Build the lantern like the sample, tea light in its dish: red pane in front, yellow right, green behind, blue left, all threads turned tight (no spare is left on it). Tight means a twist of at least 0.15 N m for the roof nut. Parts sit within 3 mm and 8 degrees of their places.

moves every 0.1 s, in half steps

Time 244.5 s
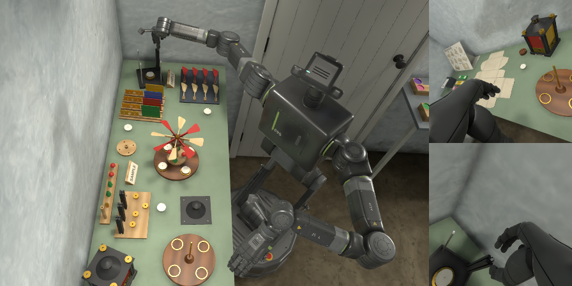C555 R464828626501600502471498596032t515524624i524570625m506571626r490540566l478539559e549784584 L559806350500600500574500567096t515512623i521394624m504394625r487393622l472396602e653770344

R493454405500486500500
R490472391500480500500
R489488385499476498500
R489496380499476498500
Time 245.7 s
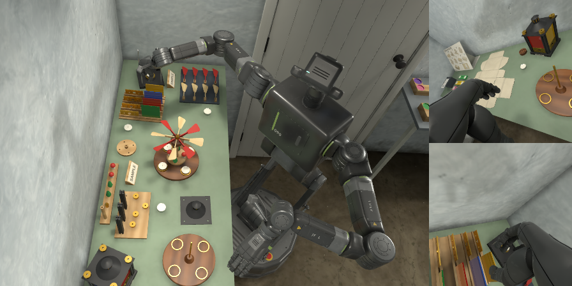C555 R458822559499600502435498576032t515523624i524570625m506571626r490540566l478539559e541782582 L559806350500600500574500567096t515512623i521394624m504394625r487393622l472396602e653770344

R491498384497478499500
R490498382498478501500e443478470
R491500384498480501500
R490498382500480500500
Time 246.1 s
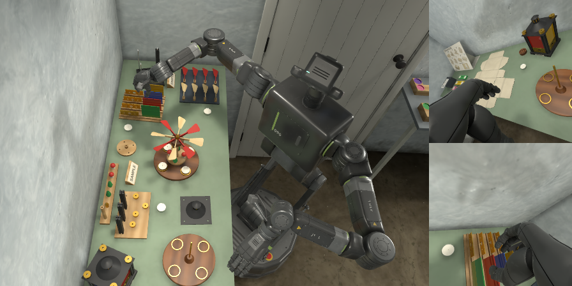C555 R456823538499600502425499566032t515523624i524570625m506571626r490540566l478539559e530777576 L559806350500600500574500567096t515512623i521394624m504394625r487393622l472396602e653770344

R492498386499480498500
R491498384499478498500
R491500384498478501500
R491498384498480501500
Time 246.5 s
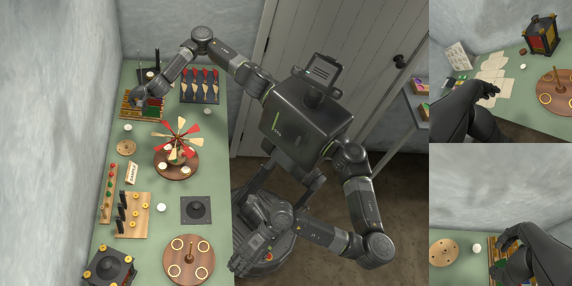C555 R454823512500600501415499553032t515523624i524570625m506571626r490540566l478539559e517767566 L559806350500600500574500567096t515512623i521394624m504394625r487393622l472396602e653770344

R491498384498480501500
R491498384500480500500
R492498386500480500500
R492498386497478499500
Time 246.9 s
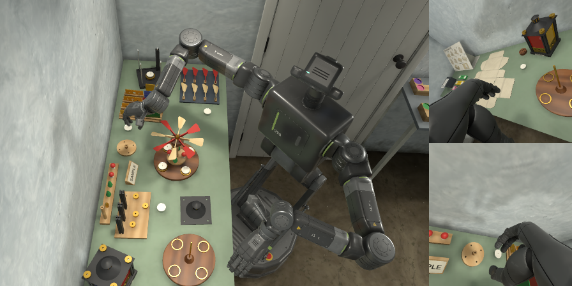C555 R452824489500600501409499541032t515523624i524570625m506571626r490540566l478539559e505760550 L559807350500600500574500567096t515512623i521394624m504394625r487393622l472396602e653770344

R492498386497478499500
R493498387500480500500
R492498386500480500500
R493498387498480501500
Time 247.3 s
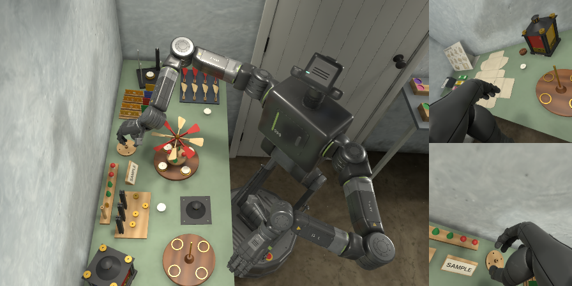C555 R450824465501600501404500527032t515523624i524570625m506571626r490540566l478539559e498757532 L559807350500600500574500567096t515512623i521394624m504394625r487393622l472396602e653770344

R492498386498478501500e480490407
R493498387498478501500e486488404
R491500388498478501500e490496404
R493506387498476501500
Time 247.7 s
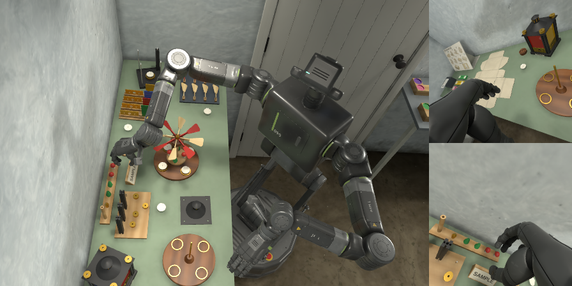C555 R448824442501600500401501512032t515523624i524570625m506571626r490540566l478539559e494755513 L559807350500600500574500567096t515512623i521394624m504394625r487393622l472396602e653770344

R494516394498476501500
R494524407498482501500
R495532431500490500500
R497534459
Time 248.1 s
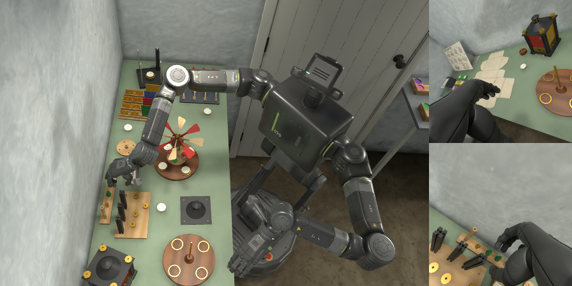C555 R447829423501600501400501499032t515523624i524570625m506571626r490540566l478539559e495759496 L559807350500600500574500567096t515512623i521394624m504394625r487393622l472396602e653770344

R500528482
hold
hold
hold
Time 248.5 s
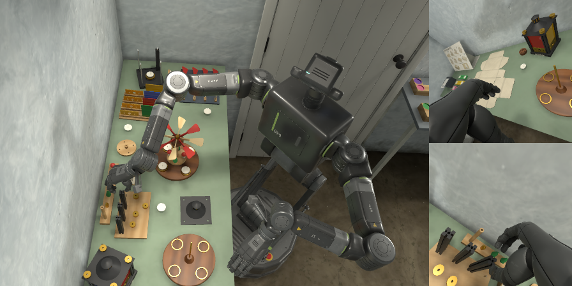C555 R446833420501600500400501499032t515523624i524570625m506571626r490540566l478539559e495762493 L559807350500600500574500567096t515512623i521394624m504394625r487393622l472396602e653770344

hold
R501498502
hold
R502498504
R501498506
R501498506
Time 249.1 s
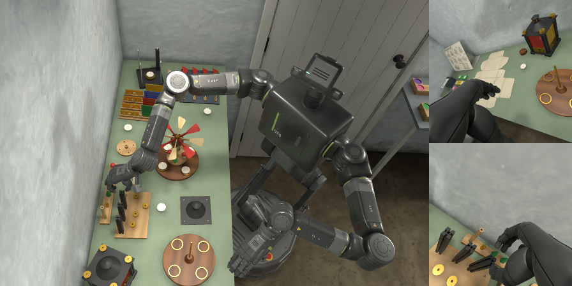C555 R446833420501600500400501499032t515523624i524570625m506571626r490540566l478539559e495762494 L559807350500600500574500567096t515512623i521394624m504394625r487393622l472396602e653770344

hold
hold
R504510503498500501500
R504520503
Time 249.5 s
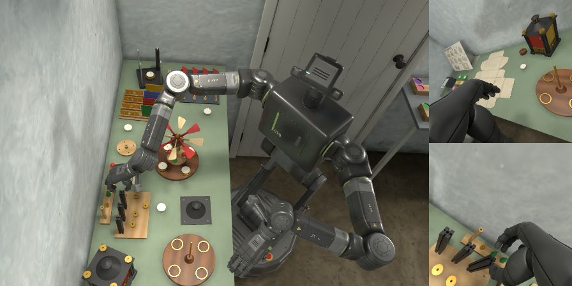C555 R446833421501600500400501499032t515523624i524570625m506571626r490540566l478539559e495762494 L559807350500600500574500567096t515512623i521394624m504394625r487393622l472396602e653770344

R504526503
R501522502e502506495
R503520501
R502518499t500504500i500498500m500496500
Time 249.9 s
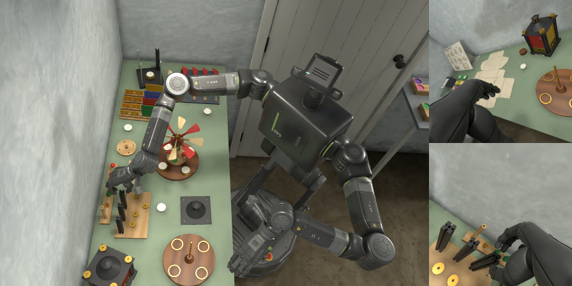C555 R447839421500600500400500499032t515523624i524570625m506571626r490540566l478539559e495764493 L559807350500600500574500567096t515512623i521394624m504394625r487393622l472396602e653770344

R503520501t500506500i500495500m500494500
R501518502m500494500
R501512502t500505500i500495500m500494499
Rt500504500i500495500m500494499
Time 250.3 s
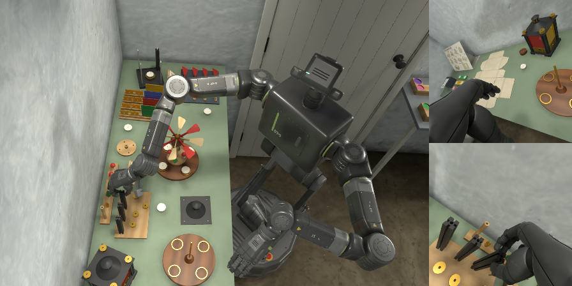C555 R447843421500600500400500499020t515529624i524565625m506564626r490540566l478539559e495766492 L559807350500600500574500567096t515512623i521394624m504394625r487393622l472396602e653770344

Rt500504500i500495500m500494500
Rt500505500i500495500m500495500
Rt500501500i500499500m500499500
Rt500508498i499497499m500498498
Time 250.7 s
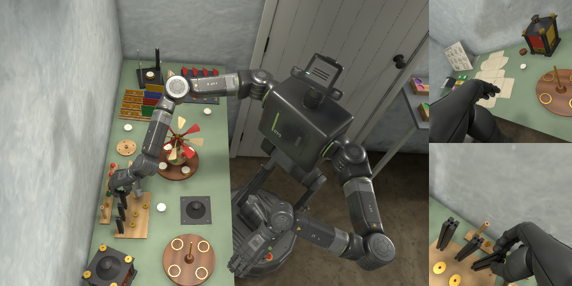C555 R447843421500600500400500499015t515530625i524561626m506560626r490540566l478539559e495766492 L559807350500600500574500567096t515512623i521394624m504394625r487393622l472396602e653770344

Rt501515495i498495498m500495497r500500497l501501498
Rt501519493i498492497m499492496
Rt501517494r500500497l501501497
R503490501t501517494i499490497m499490496r500500497
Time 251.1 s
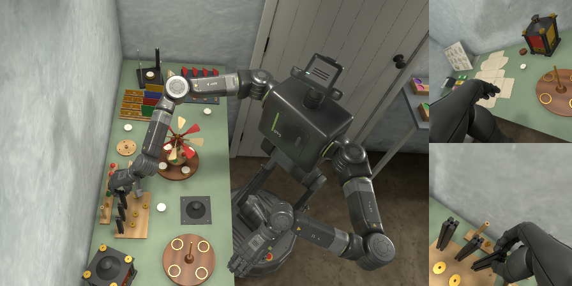C555 R447843421500600500400500499013t515533624i523561625m506561625r490540563l479540556e495766492 L559807350500600500574500567096t515512623i521394624m504394625r487393622l472396602e653770344

R503480501l500500498
R501468502r500500497l500500498
R502466504
R503458505r500501497l500501498
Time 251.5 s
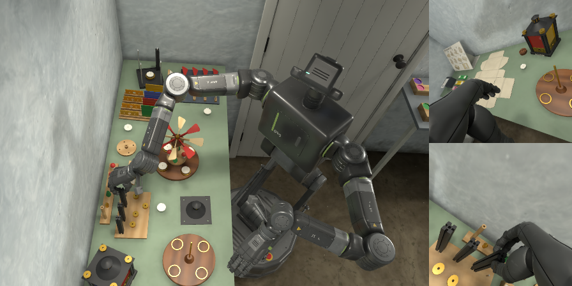C555 R447838421500600500400500499013t515533624i524560625m506560625r490540560l479540554e495764493 L559807350500600500574500567096t515512623i521394624m504394625r487393622l472396602e653770344

R503444510
R501434533500498500500e497462539
R502436566r500501498l500501498e496462573
R501446596500496500500e498468599
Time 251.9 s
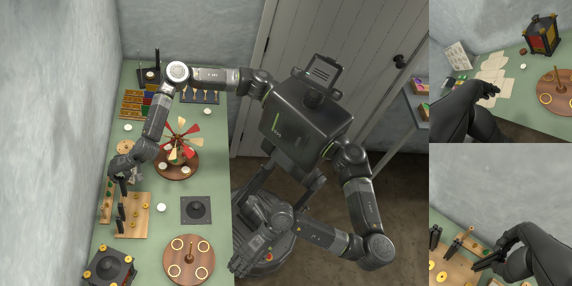C555 R447826429500600500400500498013t515533624i524560625m506560625r490541557l478542552e494758502 L559807350500600500574500567096t515512623i521394624m504394625r487393622l472396602e653770344

R502456611500496500500e504478610
R500466616500494500500r499501499
R500474616
R500474616500496500500
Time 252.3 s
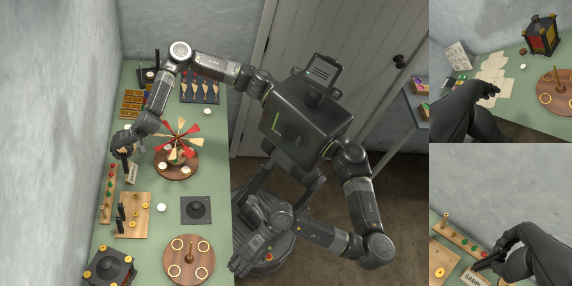C555 R446819453500600499400500495013t515533624i524560625m506560625r490542556l478542551e496755526 L559807350500600500574500567096t515512623i521394624m504394625r487393622l472396602e653770344

R502474615502494499500
R502474615
R502474615500496500500
R503476617500496500500
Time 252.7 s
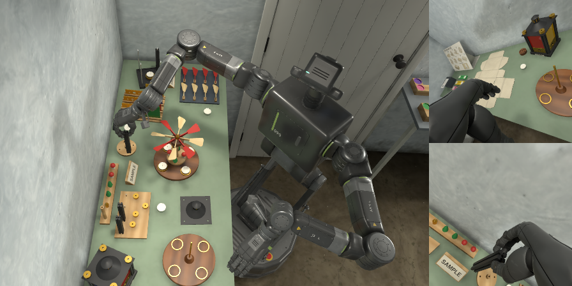C555 R446814476500600499400500491013t515533624i524560625m506560625r489542556l478542551e504759548 L559807350500600500574500567096t515512623i521394624m504394625r487393622l472396602e653770344

R504476619500494500500
R504476614
R503474617502496499500
R502474615502496499500
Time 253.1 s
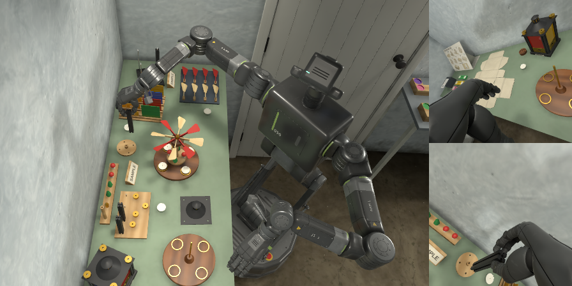C555 R446810500500600500401500488013t515533624i524560625m506560625r489542556l478542551e516766565 L559806350500600500574500567096t515512623i521394624m504394625r487393622l472396602e653770344

R501474614499496498500e563544554
R502474615500496500500e558548545
R504476614500494500500
R503476617502494499500
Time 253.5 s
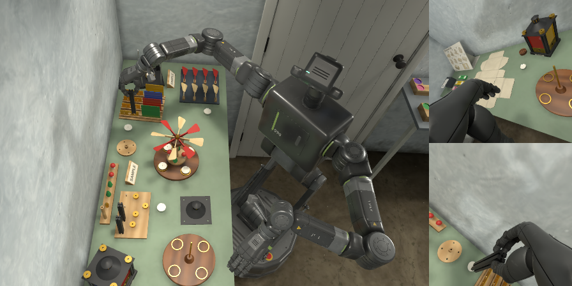C555 R446806524500600499401500485013t515533624i524560625m506560625r489542556l478542551e528775575 L559806350500600500574500567096t515512623i521394624m504394625r487393622l472396602e653770344

R502476615502496499500
R501474614502496499500
R503474613500496500500e529524513
R501474614500496500500e521524507
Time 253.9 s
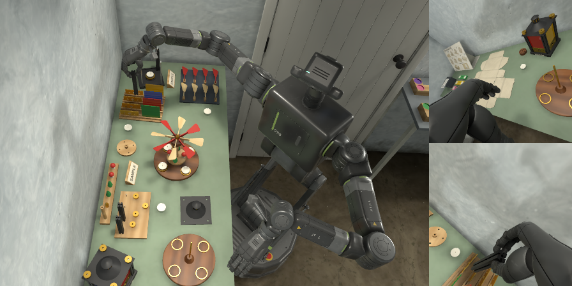C555 R446801547501600499402501482013t515533624i524560625m506560625r489542556l478542551e536781579 L559807350500600500574500567096t515512623i521394624m504394625r487393622l472396602e653770344

R502476615502494499500
R501474614
R501476614503496501500
R501478614501496502500
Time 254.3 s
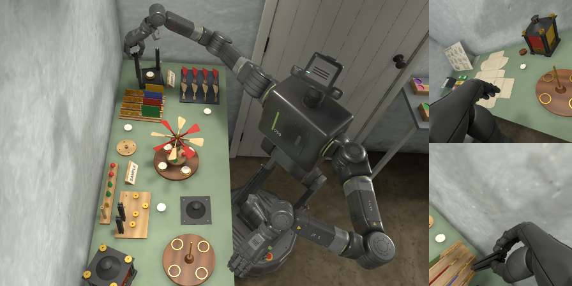C555 R446797571501600499402501479013t515533624i524560625m506560625r489542556l478542551e538782580 L559806350500600500574500567096t515512623i521394624m504394625r487393622l472396602e653770344

R502480615500494500500
R502488611502494499500
R501502600
R500516576503498501500
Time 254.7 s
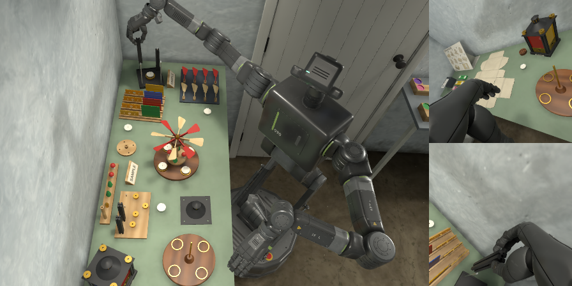C555 R446796593501600499403501476013t515533624i524560625m506560625r489542556l478542551e535779579 L559806350500600500574500567096t515512623i521394624m504394625r487393622l472396602e653770344

R499526547e490502494
R499522521
R500510504
hold
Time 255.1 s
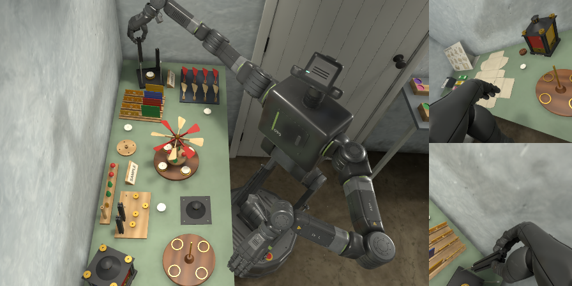C555 R446800598501600499403501475013t515533624i524560625m506560625r489542556l478542551e534779578 L559806350500600500574500567096t515512623i521394624m504394625r487393622l472396602e653770344

hold
R501498497
hold
R501498497500498500500
R503500496499496503500
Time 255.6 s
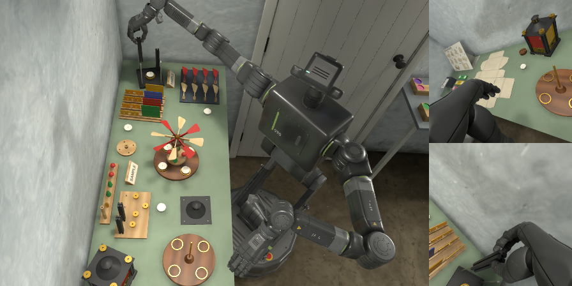C555 R446800598501600500403501475013t515533624i524560625m506560625r489542556l478542551e534779578 L559806350500600500574500567096t515512623i521394624m504394625r487393622l472396602e653770344

R502502495497494504500
R502504495497494504500
hold
hold
